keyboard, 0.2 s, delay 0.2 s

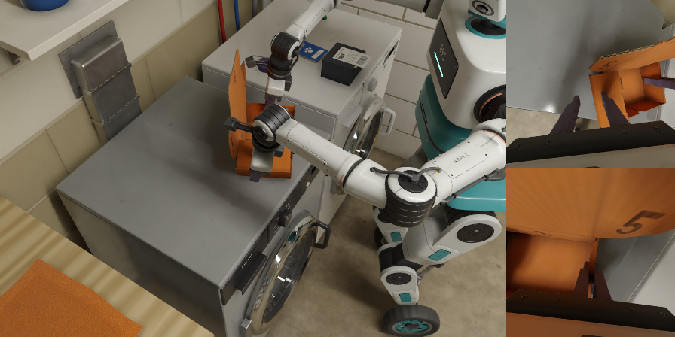R 27 930 1026, -19 98 2, 10 0 99, 9. L -3 860 752, -13 93 34, 15 -33 93, 52. Base. Camera 962, -1 75 66, 100 1 0

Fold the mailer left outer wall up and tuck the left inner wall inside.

R> x9 L> d3 f14 w22 k5 q1 j1
